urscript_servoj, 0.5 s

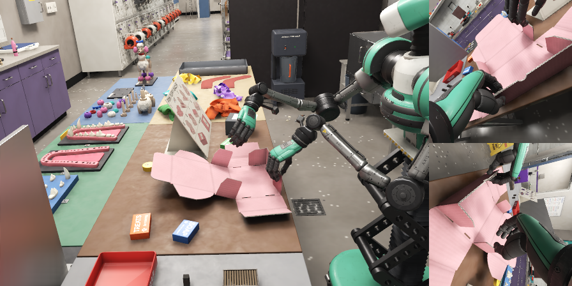R joints 46 22 -22 85 63 -73 -87, 628 -111 914, 60 7 -80, -11 99 1, 16, tips 15 33 123, 21 64 124, 4 65 125, -13 67 122, -28 68 109. L joints 27 13 -37 115 -5 -93 43, 492 56 856, 5 0 -100, -99 -9 -5, 3, tips 15 -42 121, 20 -61 123, 5 -58 126, -12 -59 122, -28 -61 110. Torso joints 243. Base. Camera 663 1177 1476, 4 -92 -40, -100 -1 -5
servoj([0.8014, 0.3761, -0.3768, 1.4916, 1.0977, -1.2729, -1.5171]) # right
rq_move(212) # right
set_thumb([0.015, 0.033, 0.123]) # right
set_index([0.021, 0.064, 0.124]) # right
set_middle([0.004, 0.065, 0.125]) # right
set_ring([-0.013, 0.067, 0.122]) # right
set_little([-0.028, 0.068, 0.109]) # right
servoj([0.4725, 0.2191, -0.6428, 2.0025, -0.0845, -1.6263, 0.7434]) # left
rq_move(248) # left
set_thumb([0.015, -0.042, 0.121]) # left
set_index([0.020, -0.061, 0.123]) # left
set_middle([0.005, -0.058, 0.126]) # left
set_ring([-0.012, -0.059, 0.122]) # left
set_little([-0.028, -0.061, 0.110]) # left
set_torso([0.243])
set_base([0.000, 0.000, 0.0000])

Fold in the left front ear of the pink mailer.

servoj([0.8010, 0.3749, -0.3774, 1.4886, 1.0963, -1.2678, -1.5225]) # right
rq_move(255) # right
set_thumb([0.017, 0.045, 0.117]) # right
set_index([0.021, 0.056, 0.122]) # right
set_middle([0.004, 0.061, 0.123]) # right
set_ring([-0.013, 0.068, 0.122]) # right
servoj([0.4721, 0.2188, -0.6424, 1.9996, -0.0850, -1.6225, 0.7434]) # left
rq_move(255) # left
set_thumb([0.019, -0.069, 0.108]) # left
set_index([0.020, -0.049, 0.118]) # left
set_middle([0.006, -0.032, 0.111]) # left
set_ring([-0.012, -0.057, 0.122]) # left
set_little([-0.027, -0.059, 0.110]) # left
set_base([0.000, 0.000, -0.0003])
